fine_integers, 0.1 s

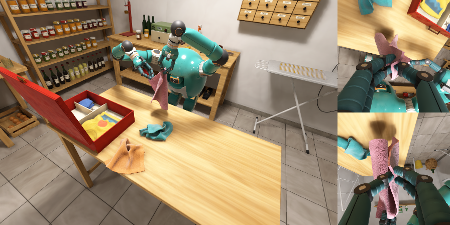R 482 -19 235, -1 73 -68, -100 0 1, 0, tips 0 -8 147, 12 7 147, -12 9 148. L 517 109 327, 2 -28 -96, 33 -91 27, 0, tips 0 5 145, 12 -4 147, -12 -3 147. Base. Camera 1251 550 714, -68 -37 -63, -51 86 5
48210,-1937,23542,-17321,17416,7690,0,0,-795,14673,1152,675,14720,-1151,853,14797,51748,10860,32679,28230,4771,-406,0,0,481,14475,1151,-428,14676,-1152,-270,14655,0,0,0

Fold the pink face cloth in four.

48543,-2228,23774,-17540,17625,7403,30,0,2209,12826,1152,-1676,13490,-1152,-1565,13514,51875,11047,32453,28209,5841,-537,0,0,-2051,12862,1152,1705,13452,-1151,1832,13425,4,-1,0
